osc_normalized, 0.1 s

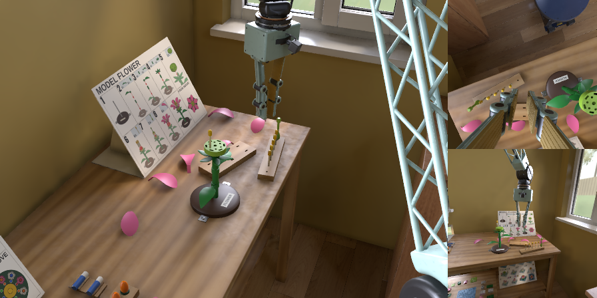R 528 -586 239, 1 2 -100, 48 88 2, 20. Base. Camera 181 591 943, 31 -77 -57, -93 -38 1

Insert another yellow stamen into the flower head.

[-0.023, -0.050, -0.105, 0.002, -0.002, -0.012, 0.76, 0.000, 0.000, 0.000]
